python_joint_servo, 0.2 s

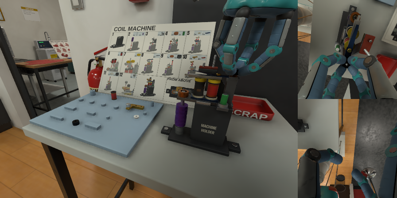R joints 117 73 -96 112 -62 84 11, 403 -251 252, 0 0 -100, -69 -73 0, 27, tips 0 -20 111, 94 0 110, 0 20 111, -94 0 110. L joints 107 23 -85 83 -75 85 140, 433 -15 168, 5 7 -100, 51 86 8, 9, tips 0 10 122, 12 0 121, 0 -12 122, -10 0 121. Torso joints 465. Base. Head 22 24. Camera 162 34 213, 85 34 -41, 37 -93 0
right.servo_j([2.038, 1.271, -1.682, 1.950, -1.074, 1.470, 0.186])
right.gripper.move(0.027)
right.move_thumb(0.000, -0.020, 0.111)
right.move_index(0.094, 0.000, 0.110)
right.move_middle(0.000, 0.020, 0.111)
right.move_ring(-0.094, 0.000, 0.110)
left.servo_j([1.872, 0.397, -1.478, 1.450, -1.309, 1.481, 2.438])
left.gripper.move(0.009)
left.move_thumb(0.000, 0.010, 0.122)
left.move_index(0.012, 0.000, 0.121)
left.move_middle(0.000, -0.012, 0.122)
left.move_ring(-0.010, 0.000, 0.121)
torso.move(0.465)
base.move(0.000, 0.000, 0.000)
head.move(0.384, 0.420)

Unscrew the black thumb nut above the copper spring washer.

right.move_index(0.097, 0.000, 0.107)
right.move_middle(0.000, 0.019, 0.111)
right.move_ring(-0.096, 0.000, 0.108)
left.servo_j([1.895, 0.401, -1.509, 1.453, -1.279, 1.453, 2.851])
left.gripper.move(0.000)
left.move_thumb(0.000, -0.005, 0.113)
left.move_index(-0.007, 0.000, 0.109)
left.move_middle(0.000, 0.009, 0.108)
left.move_ring(0.011, 0.000, 0.108)
